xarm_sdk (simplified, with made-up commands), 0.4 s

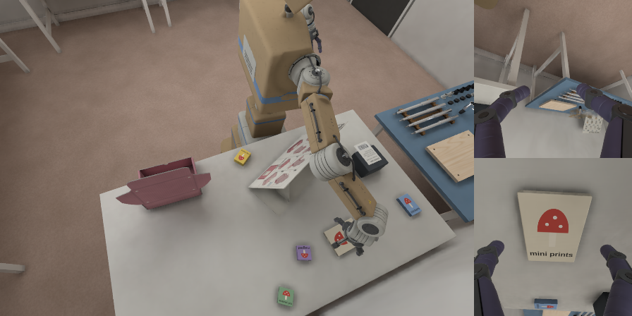R 109 -741 72, 27 6 -96, -21 98 0, 125, tips 0 -71 146, 0 70 147. L 369 233 141, 41 -42 -81, 71 71 0, 59, tips 0 38 146, 0 -38 146. Base. Camera -379 -806 1023, 13 47 -88, 97 -23 2
right.set_servo_cartesian([108.9, -741.0, 72.4, 179.9, 16.2, -167.8])
right.set_gripper_position(841)
right.move_thumb(0.0, -71.2, 145.6)
right.move_index(0.0, 70.1, 146.5)
left.set_servo_cartesian([369.2, 232.6, 140.5, -179.7, 36.2, 135.1])
left.set_gripper_position(401)
left.move_thumb(0.0, 38.4, 145.8)
left.move_index(0.0, -37.7, 146.4)
base.move(0.0, 0.0, 0.0)

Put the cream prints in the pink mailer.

right.set_servo_cartesian([124.6, -738.6, 41.5, 180.0, 16.1, -167.7])
right.set_gripper_position(840)
right.move_index(0.0, 70.5, 146.4)
left.set_servo_cartesian([369.0, 232.6, 140.5, -179.6, 36.2, 135.1])
left.move_index(0.0, -37.2, 146.7)
base.move(0.0, -0.1, 0.0)
